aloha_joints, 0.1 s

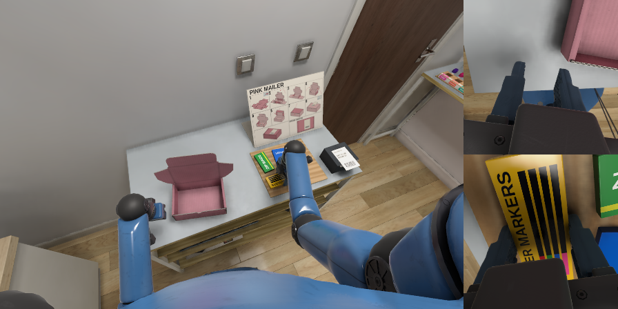R joints 12 16 71 0 -87 -115, 522 -312 24, 0 0 -100, 97 22 0, 57. L joints 3 -15 124 1 -97 -2, 382 226 126, 21 0 -98, 0 -100 0, 35. Torso joints 822. Base. Head -8 56. Camera 101 -10 887, 56 -8 -83, -14 -99 0
[0.044, -0.260, 2.161, 0.013, -1.690, -0.040, 0.37, 0.213, 0.284, 1.240, -0.003, -1.526, -2.010, 0.61, 0.822, 0.000, 0.000, 0.000, -0.141, 0.970]

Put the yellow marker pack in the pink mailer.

[0.044, -0.260, 2.161, 0.013, -1.690, -0.041, 0.37, 0.211, 0.275, 1.285, -0.003, -1.562, -2.008, 0.58, 0.823, 0.000, 0.000, 0.000, -0.141, 0.970]
